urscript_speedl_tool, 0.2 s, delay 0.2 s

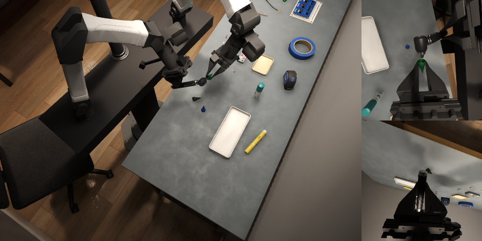R -45 836 537, 47 82 -32, 37 15 92, 19. L 79 794 544, -43 89 -17, -74 -23 63, 18. Camera 1743, -4 91 41, 100 4 0

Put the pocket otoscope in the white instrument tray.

speedl(in_tool([0.000, -0.001, -0.001, 0.00, 0.00, 0.00]), a=5) # right
rq_move(225) # right
speedl(in_tool([0.047, -0.001, -0.008, 0.03, 0.02, 0.02]), a=5) # left
rq_move(211) # left
